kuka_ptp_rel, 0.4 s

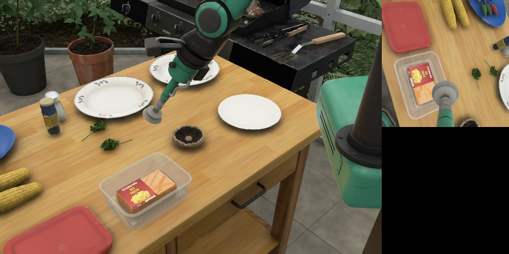R joints -76 32 3 113 12 2 121, 187 528 246, 11 49 -87, 81 45 36, 40. Torso joints 918. Camera -497 395 733, 80 6 -60, 7 -100 0

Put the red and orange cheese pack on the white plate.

PTP_REL {A1 -1.58, A2 1.73, A3 -1.36, A4 -0.63, A5 0.72, A6 -0.58, A7 0.95}
